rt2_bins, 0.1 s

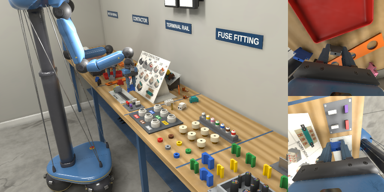R 447 -321 985, 0 1 -100, -96 -27 0, 31. L 352 221 905, -1 -1 -100, 92 -40 0, 40. Base. Camera 251 -2064 1623, 14 91 -38, 98 -19 -8

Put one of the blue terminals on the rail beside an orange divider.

0 131 125 128 128 128 128 255 128 128 128 128 128 128 255 128 128 128
